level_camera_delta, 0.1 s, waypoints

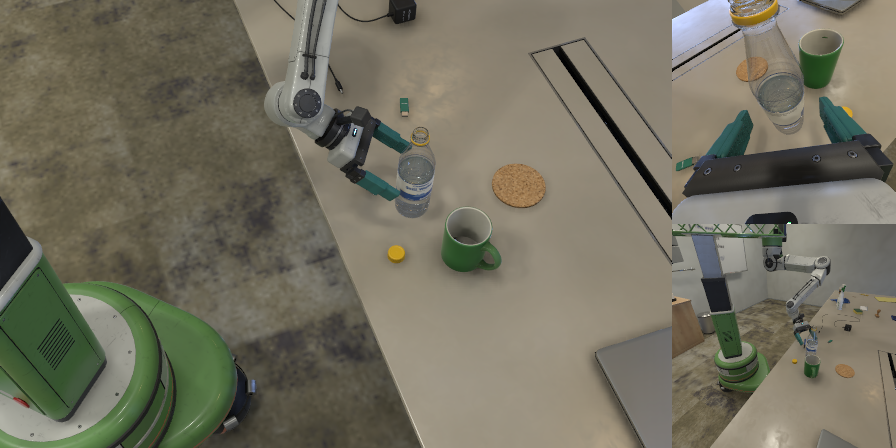R 96 1132 833, 81 55 -21, -25 0 -97, 94. Camera 1233, -1 84 54, 100 1 0

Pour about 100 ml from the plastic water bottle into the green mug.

R535528491500500500500
